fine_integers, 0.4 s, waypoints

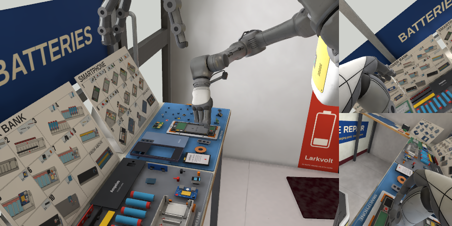R 459 -55 895, -18 5 -98, 0 100 5, 4, tips 17 36 122, 19 66 124, 7 48 79, -11 43 71. L 483 506 1346, 0 0 -100, -100 0 0, 104, tips 9 10 133, 25 -112 135, 6 -113 135, -11 -113 131. Base. Camera 299 1016 1464, 25 -87 -43, -96 -27 -1
45920,-5526,89510,52,-29617,-690,422,1733,3626,12206,1872,6580,12370,672,4757,7905,-1086,4344,7098,48344,50588,134554,22199,-22192,-1,10370,877,989,13310,2490,-11247,13484,646,-11255,13531,-1139,-11327,13128,0,0,0

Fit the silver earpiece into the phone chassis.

46231,-5477,89559,56,-29620,-696,348,1720,3645,12205,1866,6549,12357,678,4657,8072,-1085,4347,7063,48326,50571,134566,22196,-22187,3,10370,877,989,13310,2490,-11247,13484,646,-11255,13531,-1139,-11327,13128,4,14,3
